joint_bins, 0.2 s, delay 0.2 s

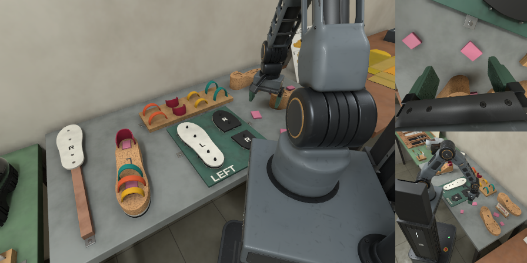R joints 78 30 121 0 29 -151, 142 -376 94, 1 0 -100, 95 -30 1, 89. Torso joints 588. Base. Camera 203 361 555, 21 -72 -66, -97 -24 -5

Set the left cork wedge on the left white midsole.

142 142 99 128 143 146 243 128 128 128 128
